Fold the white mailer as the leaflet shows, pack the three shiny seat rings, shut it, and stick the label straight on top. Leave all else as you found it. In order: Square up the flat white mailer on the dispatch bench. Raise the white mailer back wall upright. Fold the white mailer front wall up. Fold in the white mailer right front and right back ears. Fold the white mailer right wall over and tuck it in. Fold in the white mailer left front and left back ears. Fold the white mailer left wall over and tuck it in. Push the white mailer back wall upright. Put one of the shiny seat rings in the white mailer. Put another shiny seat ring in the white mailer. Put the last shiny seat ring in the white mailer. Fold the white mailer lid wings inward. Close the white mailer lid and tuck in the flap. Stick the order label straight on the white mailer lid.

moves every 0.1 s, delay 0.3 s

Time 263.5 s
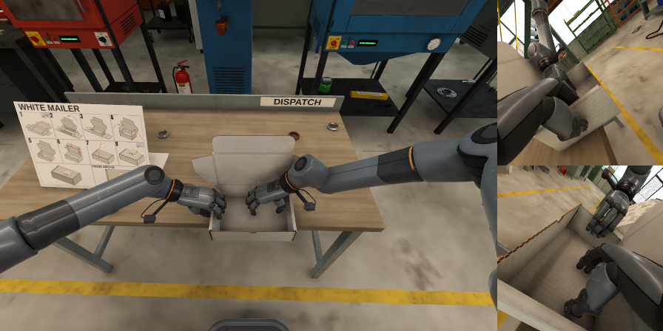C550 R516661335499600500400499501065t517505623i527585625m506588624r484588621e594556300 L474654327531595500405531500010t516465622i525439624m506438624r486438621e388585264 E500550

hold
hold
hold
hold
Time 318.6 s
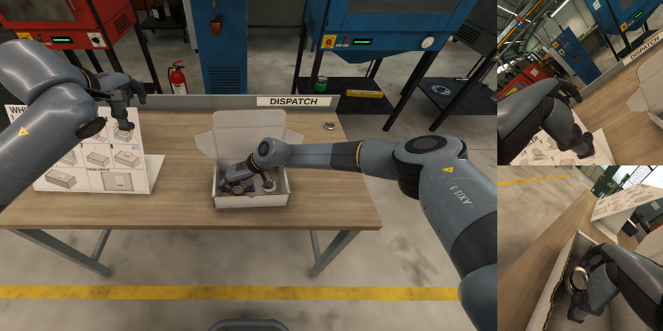C550 R492660352500600500401500512030t517515610i527578611m506545563r486543557e576568305 L433579354500598521500521402039t517491616i527416618m506456574r487460567e382578257 E500550

R500498500t500500501i500500501
Rt500499502i500501502
Rt500498503i500501503
Rt500495505i500505506m500499504r500498504
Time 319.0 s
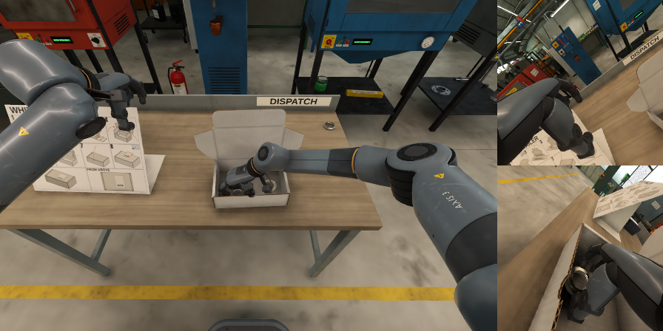C550 R492663352500600500401500512031t517514611i527579612m506545563r486543557e574572304 L433579354500598521500521402039t517491616i527416618m506456574r487460567e382578257 E500550

Rt500495504m500500506r500498506
Ri500504503m500501507r500498507
R500496500m500500506r500499505
R500491500i500501500m500500505r500499504
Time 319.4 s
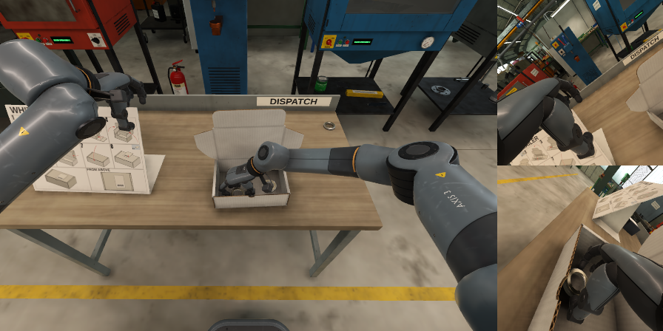C550 R492662352500600500401500512036t516511615i527582616m506544565r487542559e574572305 L433578354500598521500521402039t517491616i527416618m506456574r487460567e382578257 E500550

R500482499m500499504
R500473498t501499500r500500502
R500462498
R500456495
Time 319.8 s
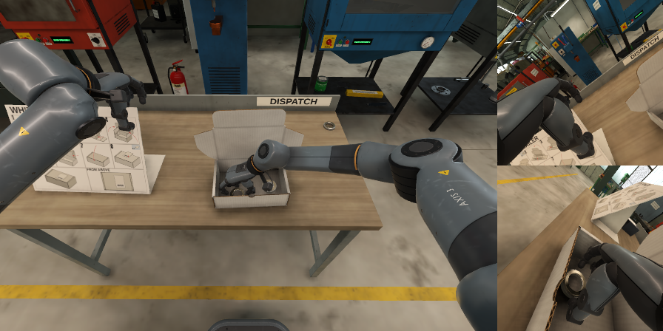C550 R492660352500600500401500512039t516509616i527584618m506544573r487540565e575570305 L433579354500598521500521402039t517491616i527416618m506456574r487460567e382578257 E500550

R501453490
R504454485
R518458485499503500500
R533461488499506500500
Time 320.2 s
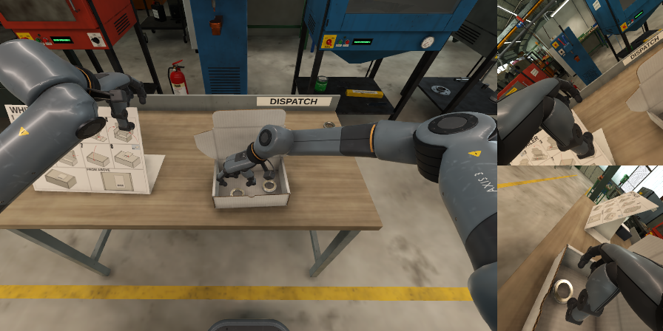C550 R492641350500600501401500512040t517508616i527584618m506544575r487540567e581554306 L433579354500598521500521402039t517491616i527416618m506456574r487460567e382578257 E500550

R541464490499507500500
R544466492499507500500
R545469497499508500500
R546471503500508500500
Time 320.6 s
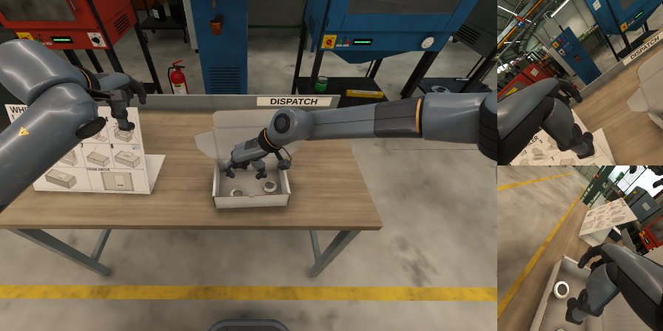C550 R504624345500600501402500520040t517508616i527584618m506544575r487540567e594539300 L433579354500598521500521402039t517491616i527416618m506456574r487460567e382578257 E500550

R547473508500507500500
R549475510499507500500
R550476511499508499500
R550476512499508499500
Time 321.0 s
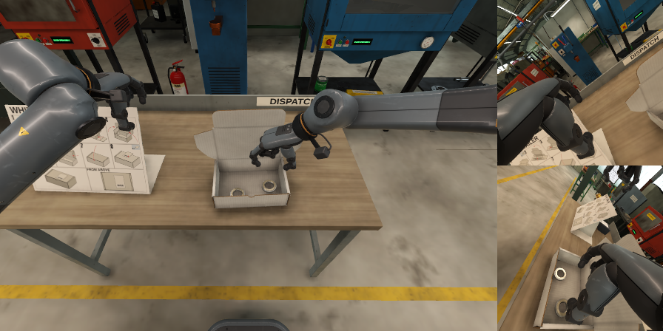C550 R520612345500600501404499529040t517508616i527584618m506544575r487540567e605533290 L433578354500598521500521402039t517491616i527416618m506456574r487460567e382578257 E500550

R549475512500507500500
R549476511500507500500
R549476511500508500500
R546478511499507499500
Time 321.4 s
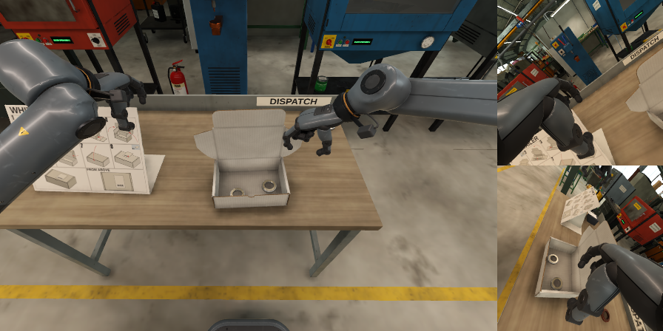C550 R541602349500600500408500540040t517508616i527584618m506544575r487540567e614529278 L433578354500598521500521402039t517491616i527416618m506456574r487460567e382578257 E500550

R528486507499504499500
R510495503
hold
hold
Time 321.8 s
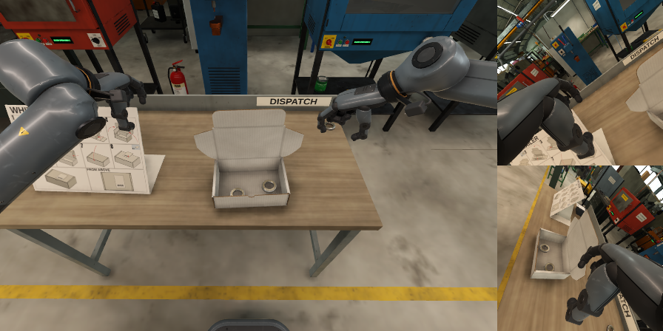C550 R561592354500600500413500549040t517508616i527584618m506544575r487540567e619528268 L433578354500598521500521402039t517491616i527416618m506456574r487460567e382578257 E500550

hold
hold
B500500498
B500500493
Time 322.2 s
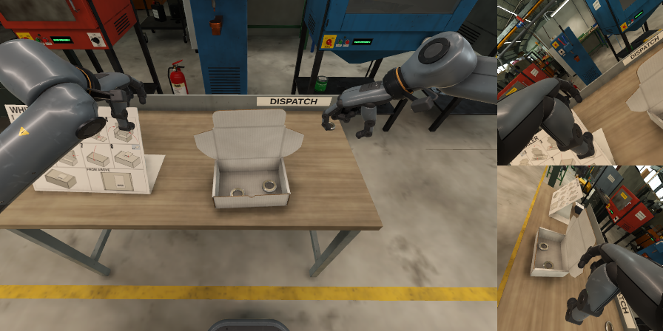C550 R562591354500600500413500550040t517508616i527584618m506544575r487540567e620527267 L433579354500598521500521402039t517491616i527416618m506456574r487460567e382578257 E500550

B500500485
B500500477
B500500469
R502500499 L502499500 B500500462
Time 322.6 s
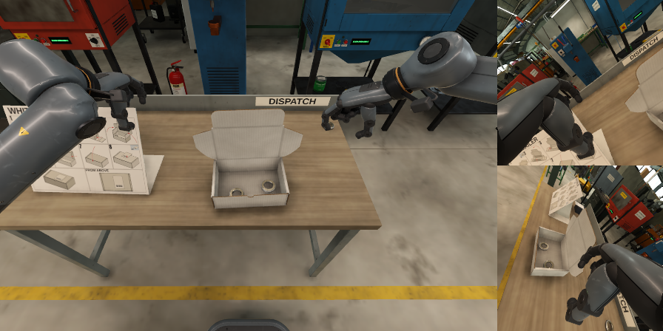C550 R562591354500600500413501549040t517508616i527584618m506544575r487540567e620527267 L434579354500598521500521402039t517491616i527416618m506456574r487460567e382578257 E500550

B500500455
R501500499 L501500500 B500500449
B500500444
L501500500 B500500438
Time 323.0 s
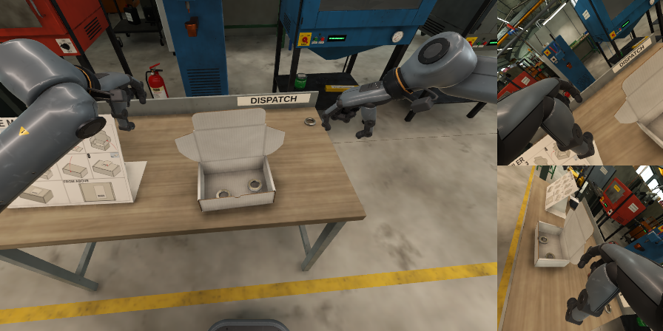C550 R562591354500600500413500550040t517508616i527584618m506544575r487540567e619527269 L434578355500598521500521402039t517491616i527416618m506456574r487460567e381578255 E500550

B500500433
R501500500 B500500427
B500500424
R501500499 B500500421
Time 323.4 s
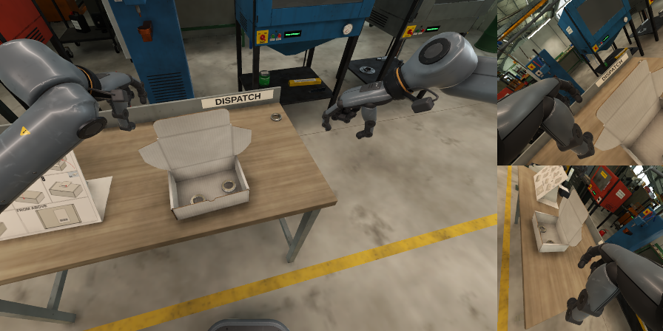C550 R562592354500600500413500549040t517508616i527584618m506544575r487540567e618527270 L434579355500598521500521402039t517491616i527416618m506456574r487460567e381578255 E500550

R500500499501501500500 B500500418
R500499499 B500500415
R501499499500500500500 L501499500 B500500414
B500500414
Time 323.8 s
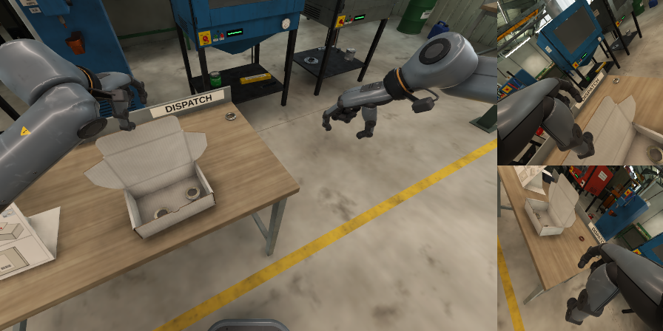C550 R562592354500600500413500550040t517508616i527584618m506544575r487540567e618527271 L434579355500598521500521402039t517491616i527416618m506456574r487460567e381578254 E500550

R500500500 B500500415
B501500415
B501500417
B500500419
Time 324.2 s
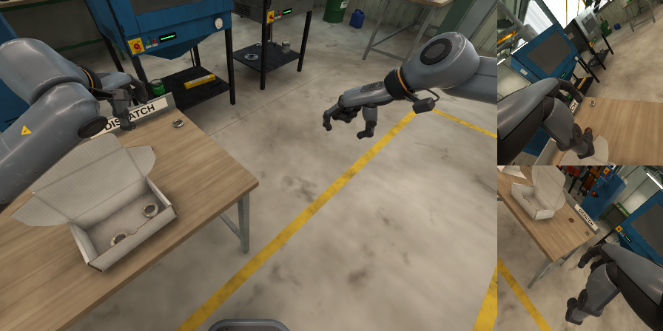C550 R563592354500600500413500550040t517508616i527584618m506544575r487540567e618527270 L434578355500598521500521402039t517491616i527416618m506456574r487460567e381578254 E500550

B500500422
B500500426
L499500499 B500500430
B500500435
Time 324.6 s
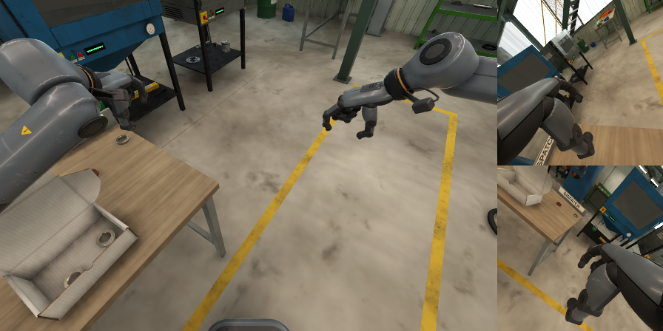C550 R562592354500600500413500550040t517508616i527584618m506544575r487540567e620527267 L434578355500598521500521402039t517491616i527416618m506456574r487460567e382578258 E500550

R499500500 B500500441
B500500447
R499500500 L499500499 B500500454
B500500460
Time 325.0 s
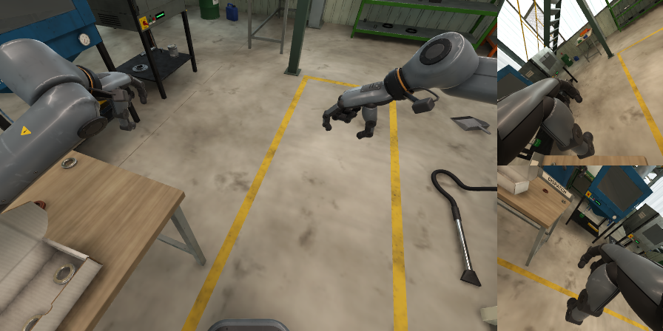C550 R562592354500600500413500550040t517508616i527584618m506544575r487540567e618527269 L434579355500598521500521402039t517491616i527416618m506456574r487460567e381578255 E500550

B500500467
B500500474
R498499500 L499500500 B500500482
B500500489
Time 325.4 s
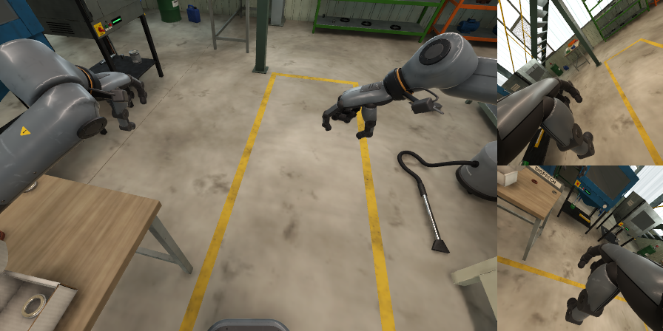C550 R562592354500600500413500550040t517508616i527584618m506544575r487540567e619527268 L434578355500598521500521402039t517491616i527416618m506456574r487460567e381578256 E500550

L498500499
R499500500
hold
hold
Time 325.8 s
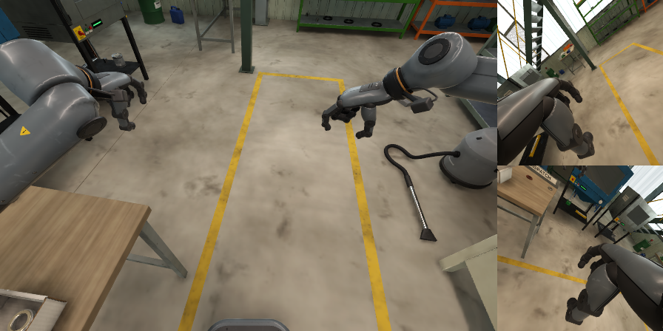C550 R562591354500600500413500550040t517508616i527584618m506544575r487540567e619527267 L434578355500598521500521402039t517491616i527416618m506456574r487460567e382578257 E500550

hold
hold
B504500501
B513500504
B524500508
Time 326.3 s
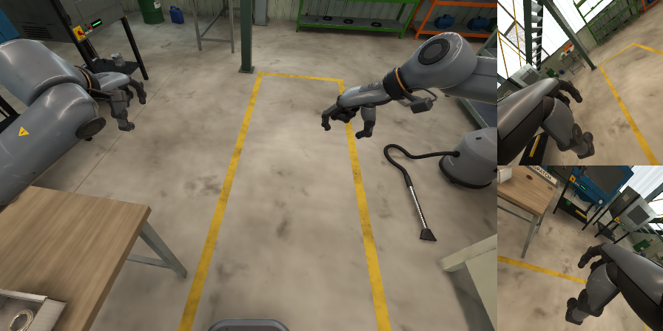C550 R562592354500600500413500550040t517508616i527584618m506544575r487540567e620527267 L433578354500598521500521402039t517491616i527416618m506456574r487460567e382578257 E500550

B536500512
B546501516
B554501519
B559501520
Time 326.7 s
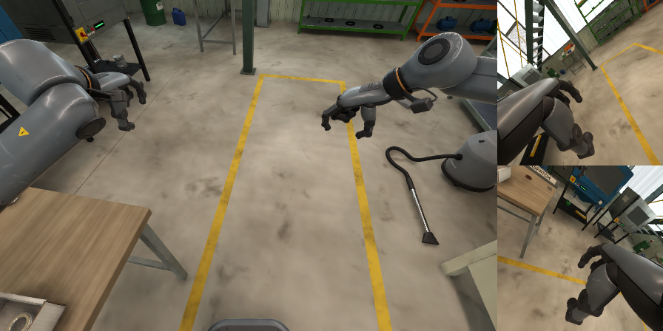C550 R562591355500600501413500550040t517508616i527584618m506544575r487540567e619528269 L433578355500598522500522402039t517491616i527416618m506456574r487460567e382578259 E500550

B563501519
L499500500 B564501521
B563501521
R499500501 B560501520
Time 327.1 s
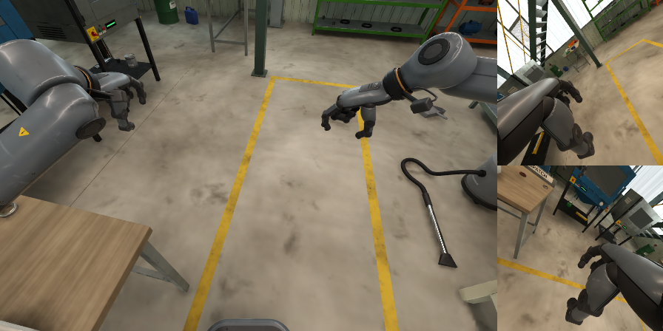C550 R562591354500600500413500550040t517508616i527584618m506544575r487540567e619527272 L433579354500598521500521402039t517491616i527416618m506456574r487460567e382578260 E500550

B555501519
R500499498 L500499498 B547501516
B538501512
B528500508
